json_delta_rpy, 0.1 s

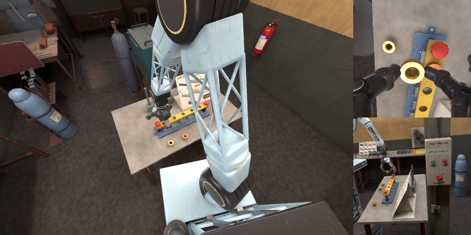R 491 177 196, 0 1 -100, 94 35 0, 35, tips 0 -30 175, 30 100 175, 0 28 177, -30 95 176. Camera 11 189 929, 57 -12 -82, -20 -98 0

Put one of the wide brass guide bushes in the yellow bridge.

{"arm": {"position": {"x": 17.2, "y": -17.9, "z": -3.8}, "rotation": {"roll": -0.3, "pitch": 0.1, "yaw": -0.9}, "grip": 0.13}}
